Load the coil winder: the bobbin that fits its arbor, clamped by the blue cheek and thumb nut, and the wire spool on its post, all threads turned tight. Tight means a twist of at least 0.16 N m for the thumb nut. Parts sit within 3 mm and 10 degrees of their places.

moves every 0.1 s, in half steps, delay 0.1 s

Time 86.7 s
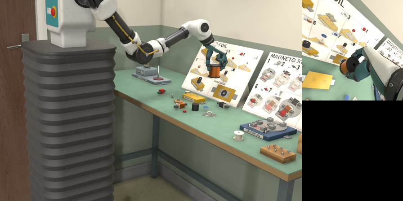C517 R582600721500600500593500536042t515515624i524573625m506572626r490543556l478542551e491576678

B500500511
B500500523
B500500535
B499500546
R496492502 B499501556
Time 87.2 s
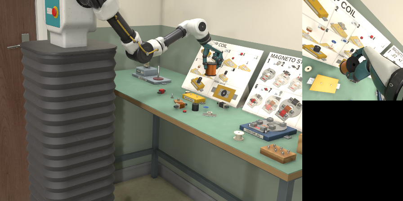C517 R576600737500600500589500546042t515515624i524573625m506572626r490543556l478542551e490575686

B499501565
B499500571
B499500575
B500500576
B500500576
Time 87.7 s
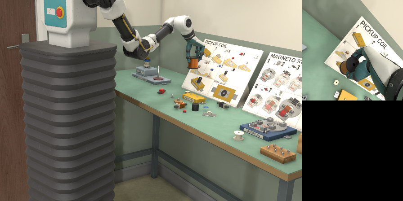C517 R554599776500600500574500568042t515515624i524573625m506572626r490543556l478542551e485575704

B499500574
B499501570
B499501564
B500500555
B500500546
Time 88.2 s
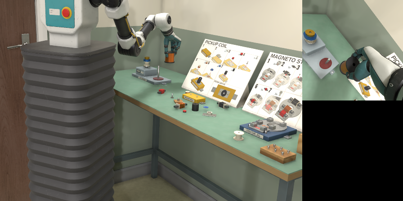C517 R525599806500600500554500584042t515515624i524573625m506572626r490543556l478542551e476575719

B500500535
B499500523
B500500511
hold
hold
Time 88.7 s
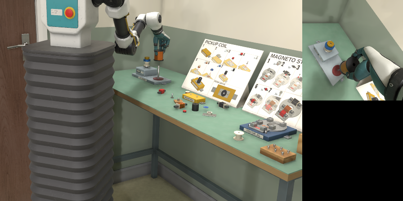C517 R515599814500600500548500588042t515515624i524573625m506572626r490543556l478542551e473575723

hold
hold
R499506498
R500518500502500499500
R499520498
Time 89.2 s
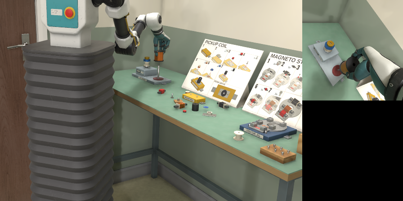C517 R515602814500600500548499588042t515515624i524573625m506572626r490543556l478542551e473576722

R499514498
R499506498
R497500499
hold
R496494497
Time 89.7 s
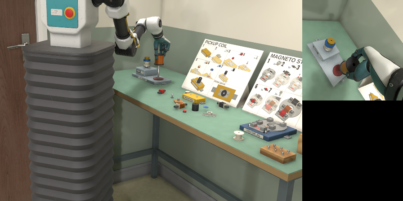C517 R516605814500600501548499588042t515515624i524573625m506572626r490543556l478542551e473577721

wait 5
R496494500
hold
hold
R497492499
hold
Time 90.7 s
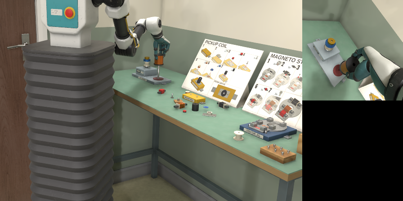C517 R515605814500600501548499588042t515515624i524573625m506572626r490543556l478542551e473577722

hold
R499496498503500501500
hold
R499496498
hold
hold
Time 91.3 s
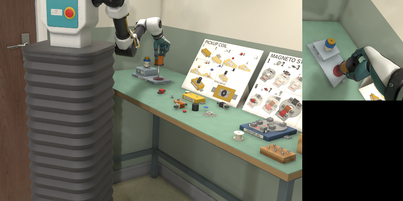C517 R516606814500600502548498588042t515515624i524573625m506572626r490543556l478542551e473577721

hold
R498494496
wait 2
R497492499
hold
R496494497499500498500
R496498497
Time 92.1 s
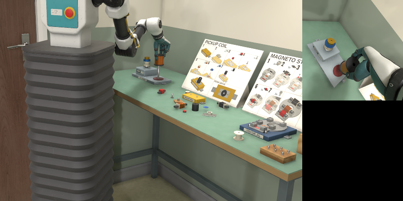C517 R516606814500600502548498588042t515515624i524573625m506572626r490543556l478542551e473577721

R496500497
R496500497
R496502497
R497504499
hold
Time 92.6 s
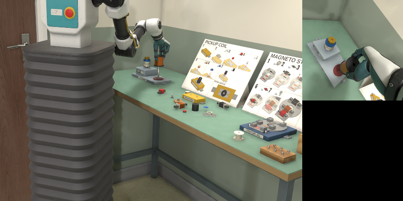C517 R516608814501600501548498588042t515515624i524573625m506572626r490543556l478542551e473578721

R499496498t502521496i499490498m500489496
hold
hold
hold
R496512497
R496532497
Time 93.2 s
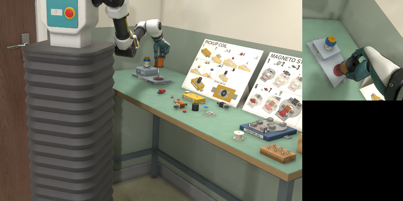C517 R516609814501600502548498588042t515515624i524573625m506572626r490543556l478542551e473578720

R496544497
R497544499
R499544498
R499538498
R496528497
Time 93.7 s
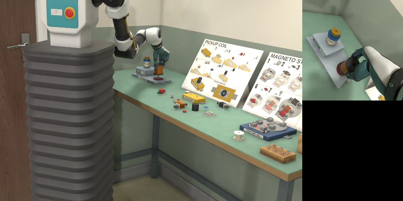C517 R516622814501600501548499588042t515515624i524573625m506572626r490543556l478542551e473579718

R496514497
R497504499
hold
hold
Rt501516498i499493499m500492498
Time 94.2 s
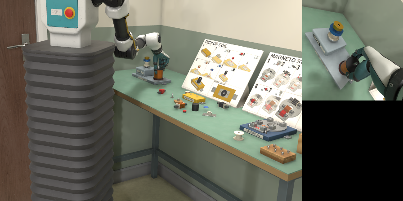C517 R516626814501600501548498588042t515515624i524573625m506572626r490543556l478542551e473579718

Rt500505499i500498499m500497499
Rt500499500i500501500m500501500
R496492497t500497500i500503500m500503500
R496490497t500495500i500505500m500505500
Rt500485500i500516500m500518500r500498504l501498503
R497496499t500490500m500516500l500499503
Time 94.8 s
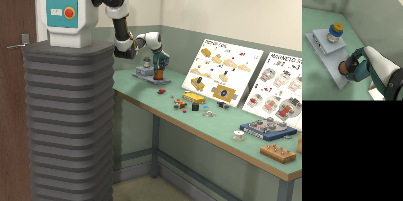C517 R516625814501600502548498588058t515508625i524581626m506580626r490543556l478542552e473579718

R499494498t500495500m500510500r500498507l500499504
R498482496i499502500m500502500r500500504
R497468495m500500499r500500504l501498504
R496446489t500501500
R497430479r500500502l501499503
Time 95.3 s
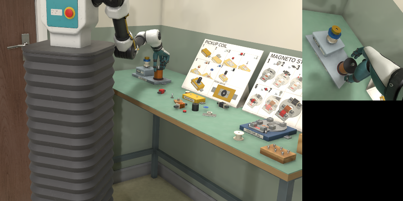C517 R516619813501600502548498588072t515503625i523590626m506590625r490541564l478539558e473580718

R497420461r500500502
R495422446
R497432440r500499501
R498446446
R497462461
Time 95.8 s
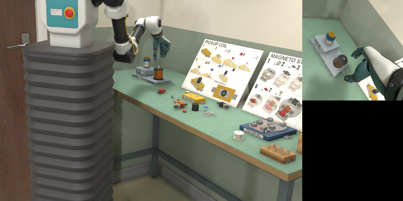C517 R515601800501600502548498588072t515503625i523590626m506590625r490540566l479539559e472584712

R496476477
R498486488
R499490494
R498494496
hold
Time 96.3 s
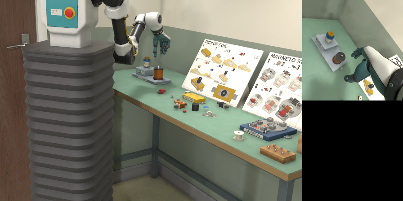C517 R515598797501600501548498588072t515503625i523590626m506590625r490540566l479539559e472585711

R498496496
hold
hold
hold
hold
hold
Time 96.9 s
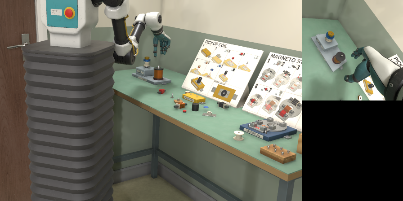C517 R515598796501600501548498588072t515503625i523590626m506590625r490540566l479539559e472585711

R497496499
hold
hold
hold
hold
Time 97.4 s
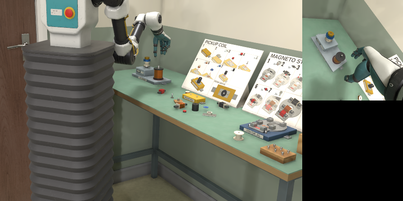C517 R515598797501600501548498588072t515503625i523590626m506590625r490540566l479539559e472585711

done
